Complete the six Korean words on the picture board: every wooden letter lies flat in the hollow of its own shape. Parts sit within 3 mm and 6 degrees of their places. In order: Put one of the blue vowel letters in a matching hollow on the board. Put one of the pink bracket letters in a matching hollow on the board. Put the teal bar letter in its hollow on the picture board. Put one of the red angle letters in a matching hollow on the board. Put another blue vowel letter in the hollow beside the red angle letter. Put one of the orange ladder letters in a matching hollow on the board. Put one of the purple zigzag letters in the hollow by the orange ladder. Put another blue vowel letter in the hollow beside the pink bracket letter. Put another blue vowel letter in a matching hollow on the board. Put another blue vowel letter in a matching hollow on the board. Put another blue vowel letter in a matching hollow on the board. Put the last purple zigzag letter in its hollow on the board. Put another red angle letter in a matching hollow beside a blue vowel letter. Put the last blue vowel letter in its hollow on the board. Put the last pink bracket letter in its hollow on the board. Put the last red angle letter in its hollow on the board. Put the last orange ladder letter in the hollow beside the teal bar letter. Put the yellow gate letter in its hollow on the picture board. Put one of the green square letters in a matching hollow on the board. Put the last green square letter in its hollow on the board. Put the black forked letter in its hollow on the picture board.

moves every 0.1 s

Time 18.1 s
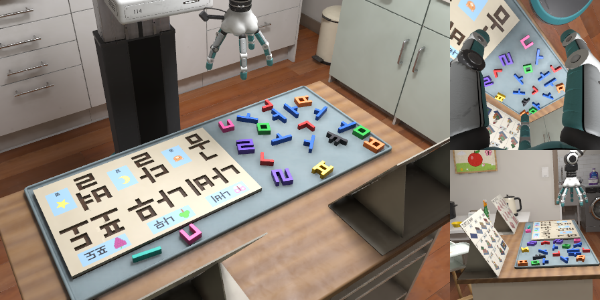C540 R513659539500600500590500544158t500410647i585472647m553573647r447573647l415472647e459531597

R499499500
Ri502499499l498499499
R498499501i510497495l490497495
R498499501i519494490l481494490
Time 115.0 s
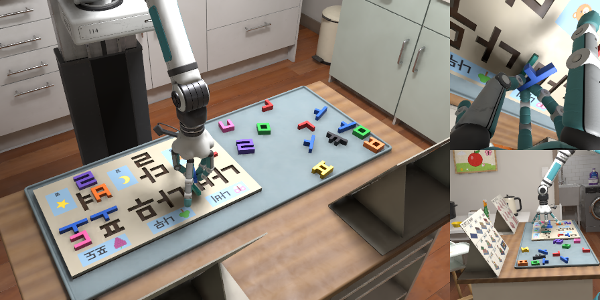C540 R481707468501600501596499527011t500489647i604466636m508512646r492511647l394466635e446566524

R464508468499476501500
R473510477499482500500
R484510487499489500500
R492509495500495500500
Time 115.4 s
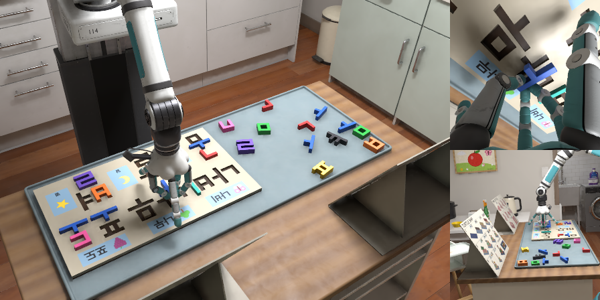C540 R468712457500600500585500553011t500489647i604466636m508512646r492511647l394466635e440571517

R497506498
R499504500
hold
R499500501499500500500
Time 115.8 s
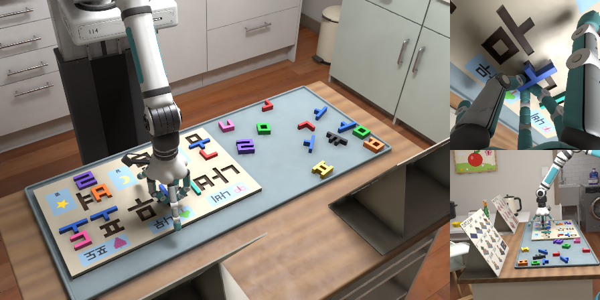C540 R468714457500600500584500554011t500489647i604466636m508512646r492511647l394466635e440573516

hold
hold
R499499500
R498501500
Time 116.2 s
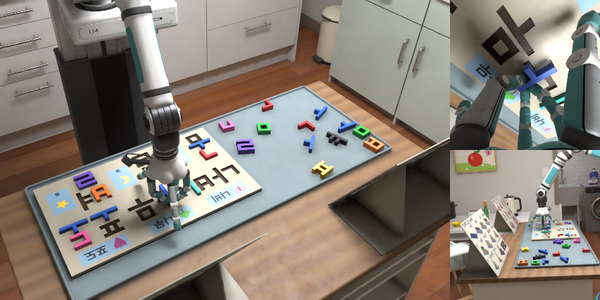C540 R468714457500600499584500554011t500489647i604466636m508512646r492511647l394466635e440573516

R498503500
R499504500
R499504501
R499503501
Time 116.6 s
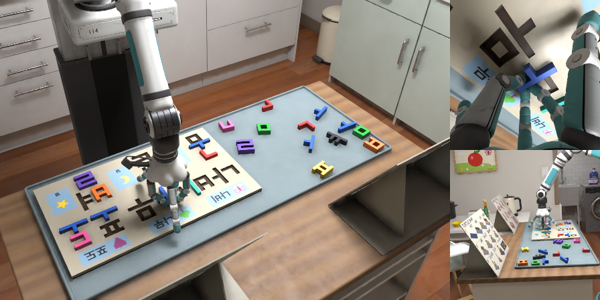C540 R468716457500600500584500554011t500489647i604466636m508512646r492511647l394466635e440574515

hold
R499500500
hold
hold
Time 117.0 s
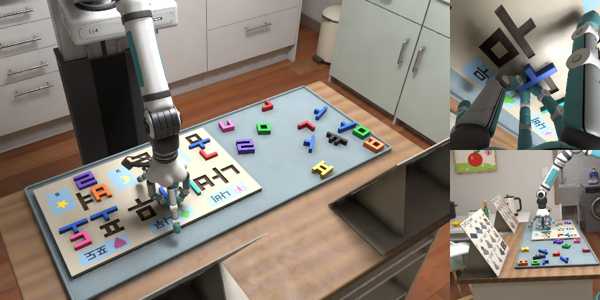C540 R468717457500600499584500554011t500489647i604466636m508512646r492511647l394466635e441574515

Rt500502499i502499498m500499500r500499499
R499501500t500499500i501500500m500499500r500499500
Rm500501500r499500500
Rm501501500r499501500
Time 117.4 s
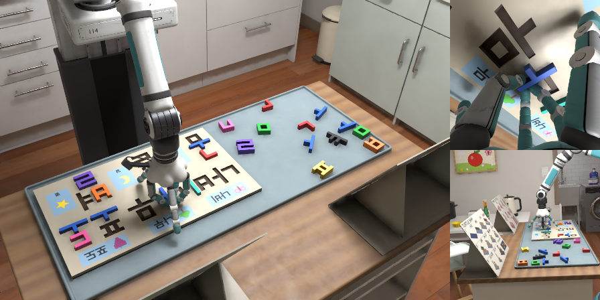C540 R468717456500600499584500554011t500488647i604466637m508513646r492512647l394466635e441575515

Rt500498500i500499500
R499500501i498500501m502501499r498502500
R499496501t500493501i500500501m504504500r496505501
R499492501t500487500i505499496m506508500r493508500l497499497
